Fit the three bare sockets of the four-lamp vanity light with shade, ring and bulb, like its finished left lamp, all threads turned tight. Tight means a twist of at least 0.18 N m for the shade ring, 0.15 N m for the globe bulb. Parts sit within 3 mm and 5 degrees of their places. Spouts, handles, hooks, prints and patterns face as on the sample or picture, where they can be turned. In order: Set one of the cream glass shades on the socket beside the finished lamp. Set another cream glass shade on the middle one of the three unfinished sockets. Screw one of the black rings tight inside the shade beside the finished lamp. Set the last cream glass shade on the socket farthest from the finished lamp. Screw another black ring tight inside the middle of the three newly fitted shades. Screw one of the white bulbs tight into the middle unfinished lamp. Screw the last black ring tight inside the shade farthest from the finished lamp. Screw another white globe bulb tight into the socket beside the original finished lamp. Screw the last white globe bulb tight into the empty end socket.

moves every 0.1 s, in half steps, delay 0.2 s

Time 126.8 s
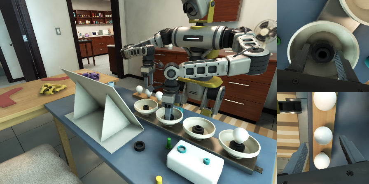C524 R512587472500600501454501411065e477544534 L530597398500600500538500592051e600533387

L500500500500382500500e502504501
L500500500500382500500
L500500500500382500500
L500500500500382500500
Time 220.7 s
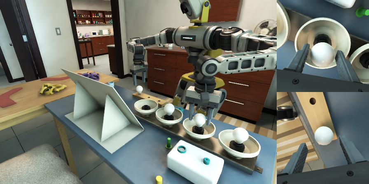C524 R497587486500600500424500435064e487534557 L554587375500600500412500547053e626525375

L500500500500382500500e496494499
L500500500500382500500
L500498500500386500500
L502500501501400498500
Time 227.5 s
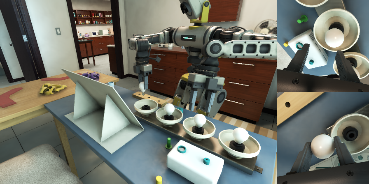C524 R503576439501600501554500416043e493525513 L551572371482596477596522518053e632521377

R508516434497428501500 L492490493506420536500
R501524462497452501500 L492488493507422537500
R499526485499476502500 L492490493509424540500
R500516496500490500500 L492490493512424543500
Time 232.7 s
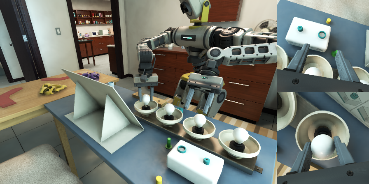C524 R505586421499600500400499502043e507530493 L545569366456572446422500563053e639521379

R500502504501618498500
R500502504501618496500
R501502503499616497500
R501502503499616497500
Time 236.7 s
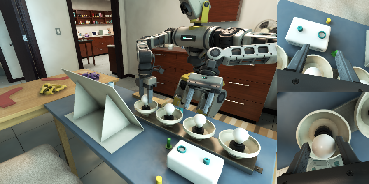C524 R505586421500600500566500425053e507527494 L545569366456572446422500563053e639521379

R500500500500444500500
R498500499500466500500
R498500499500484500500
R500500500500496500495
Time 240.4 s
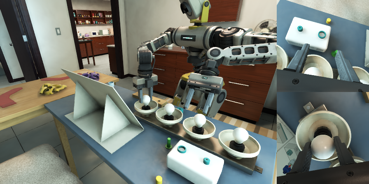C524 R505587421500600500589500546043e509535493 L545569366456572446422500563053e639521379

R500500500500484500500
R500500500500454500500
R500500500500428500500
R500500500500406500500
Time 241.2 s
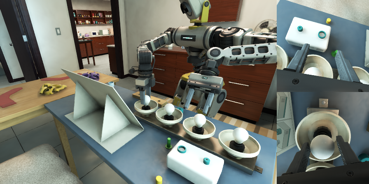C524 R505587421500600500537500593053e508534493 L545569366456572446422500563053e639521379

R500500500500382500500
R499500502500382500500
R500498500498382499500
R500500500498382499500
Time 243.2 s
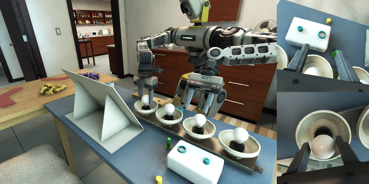C524 R505587421500600500580500440053e507528493 L545569366456572446422500563053e639521379

R497500501500468500500
R500500500500484500500
R500500500500496500495
hold
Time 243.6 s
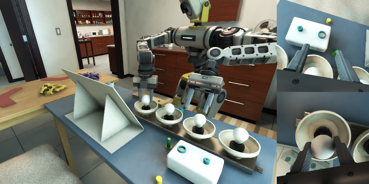C524 R505587421500600500596500473043e507527493 L545569366456572446422500563053e639521379

hold
R500500500500532500500
R500500500500566500500
R499500502500586500500
R497500501500598500500
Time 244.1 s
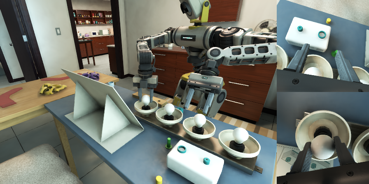C524 R505587421500600500594500465043e507527493 L545569366456572446422500563053e639521379

R497500501500602500500
R497500501500602500500e501510498
R497500501501604498500
R497500501501604498500
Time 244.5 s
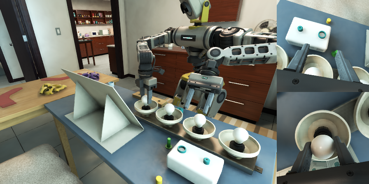C524 R505587421500600500548500413043e507528493 L545569366456572446422500563053e639521379

R497500501502602501500
R497500503502602501500
R497500503502604501500
R497500503502604501500
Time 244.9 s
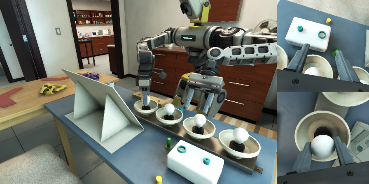C524 R505587421501600500483500402043e507529493 L545569366456572446422500563053e639521379

R499500504502604501500
R499500504503602499500
R499500504501602498500
R499500504501604498500
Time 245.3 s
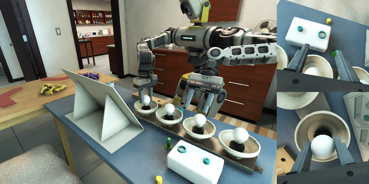C524 R505587421500600499418500442043e507530493 L545569366456572446422500563053e639521379

R499500504503604499500
R500500504503602499500e504512500
R500500504501602498500
R500500504501602498500
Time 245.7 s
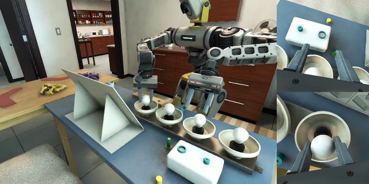C524 R505587421499600500403500526043e507530493 L545569366456572446422500563053e639521379

R500500504501604498500
R500500504501604498500
R501500503501602498500
R501500503501602498500
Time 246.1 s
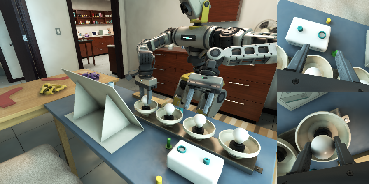C524 R504587421499600500441500581043e508532493 L545569366456572446422500563053e639521379

R501500503501602498500
R501500503500600500500
R501500503500592500500
R501500503500578500500
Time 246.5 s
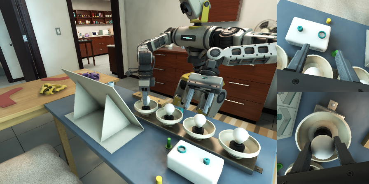C524 R504587421500600500524500597043e508533493 L545569366456572446422500563053e639521379

R499500502500566500500
R499500504501556498500
R499500502501544498500
R499500502502532501500
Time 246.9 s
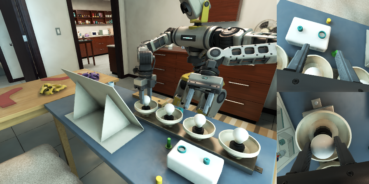C524 R505587421500600500573500568044e508534493 L545569366456572446422500563053e639521379

R502500501500518500500
R500500500500508500500
hold
hold
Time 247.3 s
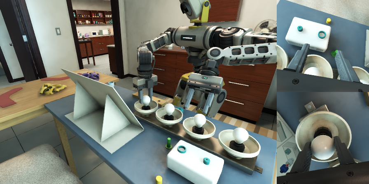C524 R504587421500600500586500551043e508535494 L545569366456572446422500563053e639521379

R500500500500504500510
hold
hold
hold
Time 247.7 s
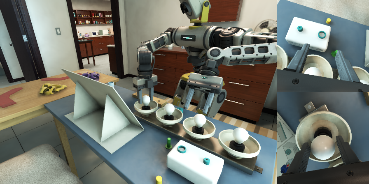C524 R504587421500600500587500550053e508535494 L545569366456572446422500563053e639521379

hold
hold
R500486500
R500470500
R499456502497494501500
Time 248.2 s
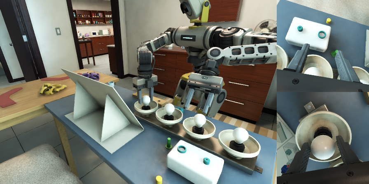C524 R504587421500600500587500549053e508535494 L545569366456572446422500563053e639521379

R499448504494484504505
R495450519487462512500e462496539
R492454533480442520506
R488462549477430528500
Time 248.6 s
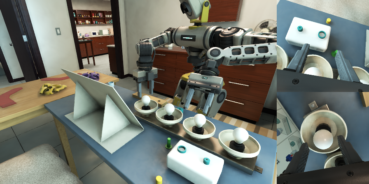C524 R504577422497600496582504557058e506531495 L545569366456572446422500563053e639521379

R488468560478424535505
R490474567481424540500
R491476569484426543505
R491480569489428547500
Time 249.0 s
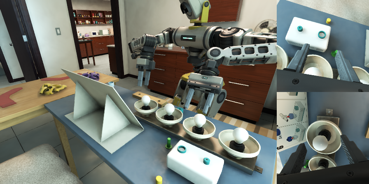C524 R502569434482595474537531587069e493531513 L545569366456572446422500563053e639521379

R490484567491432552505
R492496557492436555500
R494508545495444554500
R496518526499462538500
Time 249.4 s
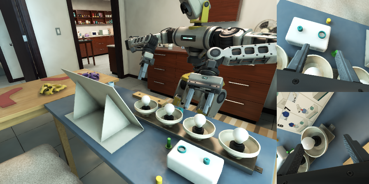C524 R499565449468582452475541587079e486530537 L545569366456572446422500563053e639521379

R498520510500480522500
R499514502501492509500
R500506500
hold
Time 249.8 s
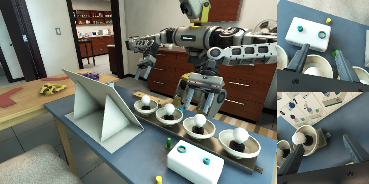C524 R498569454462572442444532577079e485531549 L545569366456572446422500563053e639521379

hold
L507486498504490506500
L515468493511478515507
L528444487520458527500
L538424484527442536507
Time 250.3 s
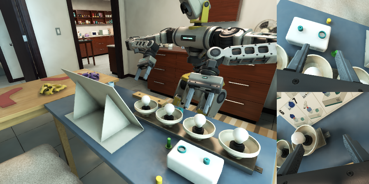C524 R498569454462572442444532577079e485531549 L545568366457572446420498560053e639521379

L544412485531434542500
L549410484532430546506
L548414486531428548500
L545422487529430547505
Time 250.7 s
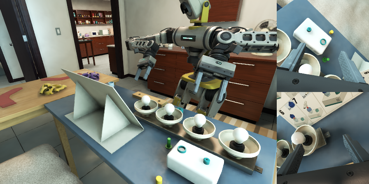C524 R498569454462572442444532577079e485531549 L553552363461572443408467522067e646517382

L541444488527432547500
L534468489524438543500
L520494493517456530500
L508512496509476516500
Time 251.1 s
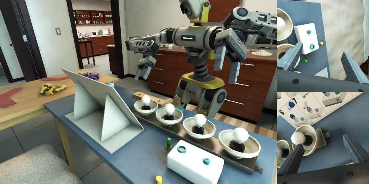C524 R498569454462572442444532577079e485531549 L563536360466572439430438466078e651515385

L502514501
L502506501499498502500
L500502500
hold
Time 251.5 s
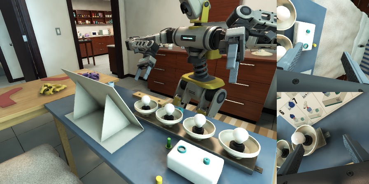C524 R498569454462572442444532577079e485531549 L566536359468572438449432447078e653515387

hold
hold
hold
hold
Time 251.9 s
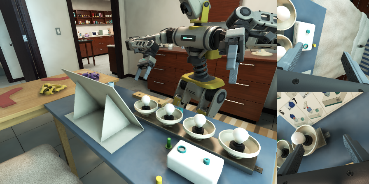C524 R498569454462572442444532577079e485531549 L566536359468572438450432447078e653515387

hold
hold
hold
hold
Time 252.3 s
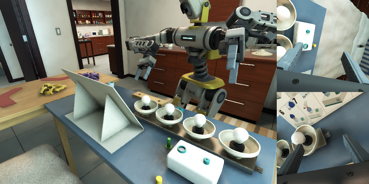C524 R498569454462572442444532577079e485531549 L566536359468572438450432447078e653515387

hold
hold
hold
hold
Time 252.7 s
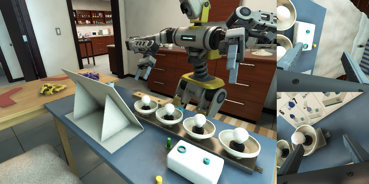C524 R498569454462572442444532577079e485531549 L566536359468572438450432447078e653515387

done
